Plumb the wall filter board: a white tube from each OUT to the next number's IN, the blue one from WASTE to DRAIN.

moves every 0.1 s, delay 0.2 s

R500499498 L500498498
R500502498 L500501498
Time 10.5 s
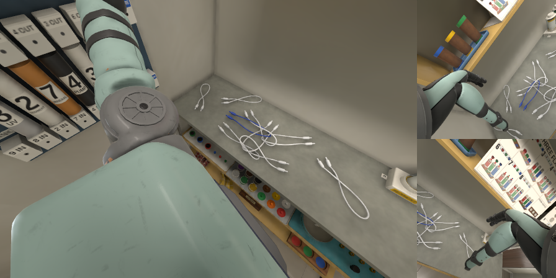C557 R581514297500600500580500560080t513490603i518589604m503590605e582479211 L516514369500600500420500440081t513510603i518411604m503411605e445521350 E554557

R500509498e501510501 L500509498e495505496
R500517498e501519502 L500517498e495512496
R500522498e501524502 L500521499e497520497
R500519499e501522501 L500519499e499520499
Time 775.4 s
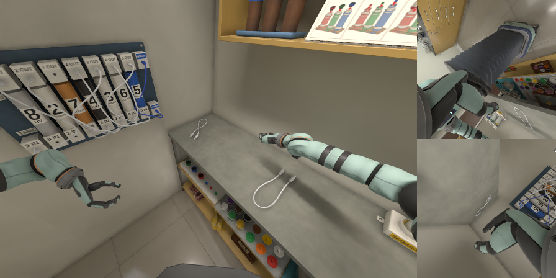C539 R580612388530535589406525522014t513521604i513557605m505537563e616569282 L424609311583541538482455587025t513480604i518441605m503442605e369546251 E504538

R548534464473532529500e511504484
R537526466477529526500e509503487
R528518469481524522500e507502488
R520512474485519518500e505502492
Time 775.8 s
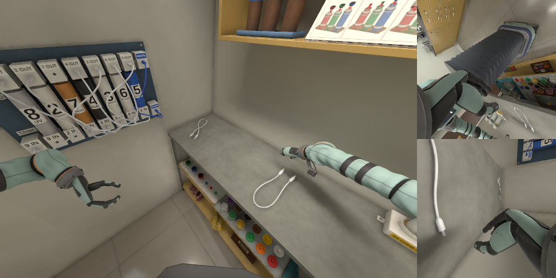C539 R606632372535584541422502562014t513521604i513557605m505537563e622572273 L424608311583541538482455587025t513480604i518441605m503442605e369546251 E504538

R514508480489515514500
R509505486492510510500
R505501493496505505500
hold
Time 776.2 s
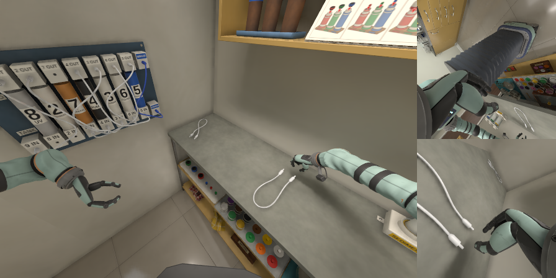C539 R613639361519597514442499581014t513521604i513557605m505537563e625573268 L424609311583541538482455587025t513480604i518441605m503442605e369546251 E504538

R500499499499500500500
hold
R500498499
hold
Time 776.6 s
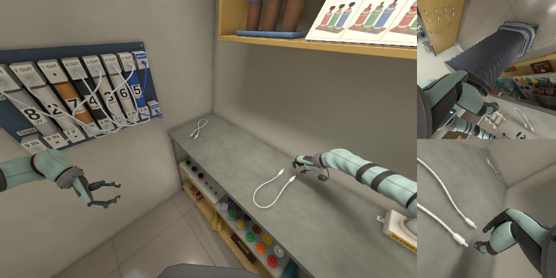C539 R614639360516598511444500583014t513521604i513557605m505537563e625573268 L424609311583541538482455587025t513480604i518441605m503442605e369546251 E504538

hold
hold
R499498500
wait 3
R499516498501500500500
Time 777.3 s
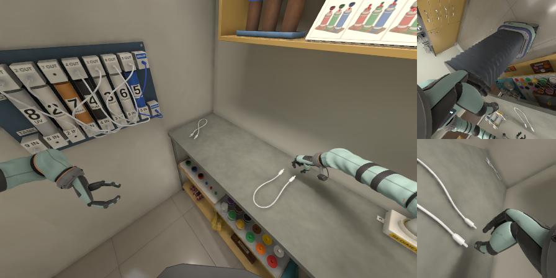C539 R614639360517598511444500583014t513521604i513557605m505537563e625573268 L424609311583541538482455587025t513480604i518441605m503442605e369546251 E504538

R499534498501499500500
R499536498
R499529499500499500500
R499522499
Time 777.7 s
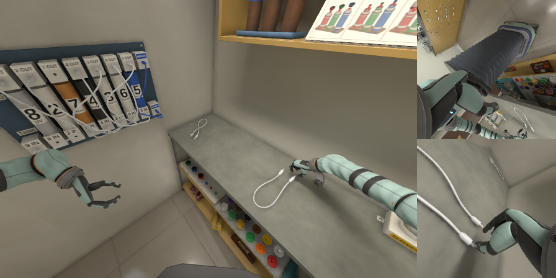C539 R613649360516598512443500582014t513521604i513557605m505537563e623578269 L424609311583541538482455587025t513480604i518441605m503442605e369546251 E504538

R500516498
R500511498
R500507499
R500503499
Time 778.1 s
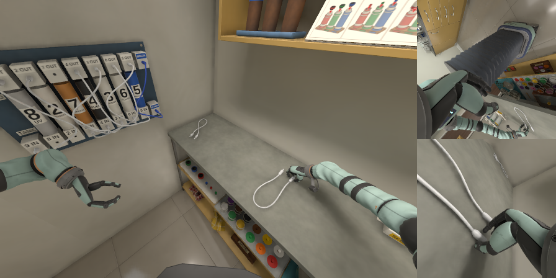C539 R613658360516598511442500582014t513521604i513557605m505537563e618585270 L424609311583541538482455587025t513480604i518441605m503442605e369546251 E504538

hold
L501499499
Rt501502500i500499500
Rt501504500i500496500
hold
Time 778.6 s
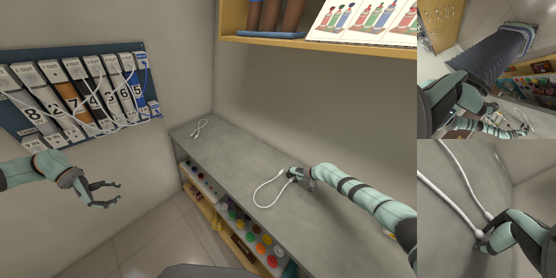C539 R613660360516598512443500582013t512521604i513557605m505537563e617586271 L424609311583540538482455587025t513480604i518441605m503442605e369546251 E504538

R501501499t500505500i500496500
Rt500505500i500495500
Rt500505500i500495500
Rt500506500i500495500
Rt501506500i501494500
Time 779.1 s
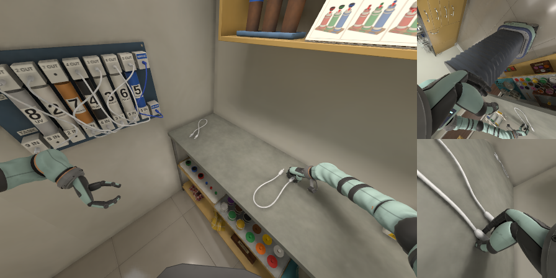C539 R613660360516598512443500582009t512523605i513553605m505537563e618586271 L424609311583540538482455587025t513480604i518441605m503442605e370546252 E504538

Rt501507500i501494500
Rt501504499i501497499
Rt502513495i502488495m500500498
Rt503523491i504479490m500500497
